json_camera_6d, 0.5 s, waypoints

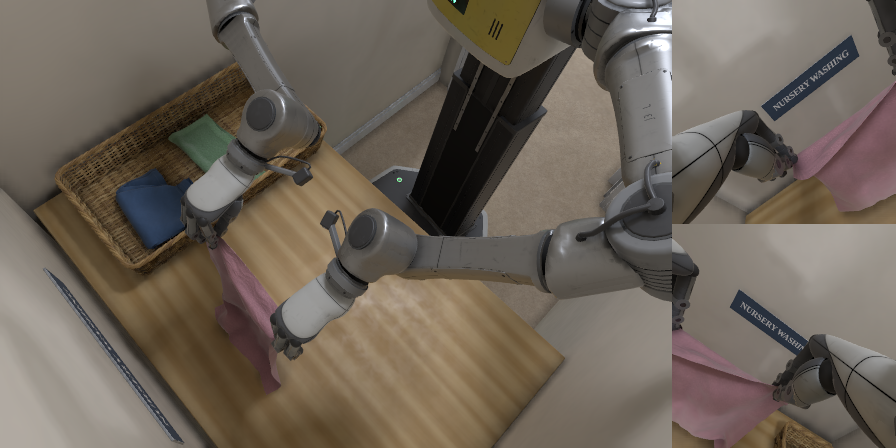R -208 23 849, -25 59 77, -70 44 -57, 0, tips 17 44 135, 25 54 136, 6 53 136, -12 52 132. L -76 180 807, -24 59 77, 71 -43 55, 0, tips 20 -55 132, 29 -58 137, 6 -48 132, -11 -51 132. Base. Camera 1089, 6 -46 -89
{"right": {"position": [-0.208, 0.023, 0.849], "rotation": [0.673, 0.675, -0.303, -0.697, 0.440, -0.566], "gripper": 0.000, "thumb": [0.017, 0.044, 0.135], "index": [0.025, 0.054, 0.136], "middle": [0.006, 0.053, 0.136], "ring": [-0.012, 0.052, 0.132]}, "left": {"position": [-0.076, 0.180, 0.807], "rotation": [-0.659, -0.683, 0.315, 0.713, -0.435, 0.550], "gripper": 0.000, "thumb": [0.020, -0.055, 0.132], "index": [0.029, -0.058, 0.137], "middle": [0.006, -0.048, 0.132], "ring": [-0.011, -0.051, 0.132]}, "base": [0.000, 0.000, 0.000]}

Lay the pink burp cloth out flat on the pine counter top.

{"right": {"position": [-0.155, 0.005, 0.932], "rotation": [0.695, 0.655, -0.296, -0.675, 0.453, -0.582], "gripper": 0.001, "thumb": [0.019, 0.065, 0.127], "index": [0.022, 0.043, 0.132], "middle": [0.006, 0.046, 0.133], "ring": [-0.012, 0.051, 0.132]}, "left": {"position": [-0.013, 0.159, 0.908], "rotation": [-0.658, -0.684, 0.314, 0.714, -0.435, 0.549], "gripper": 0.000, "thumb": [0.021, -0.072, 0.123], "index": [0.021, -0.037, 0.128], "middle": [0.006, -0.046, 0.131], "ring": [-0.011, -0.051, 0.132]}, "base": [0.000, 0.000, 0.000]}
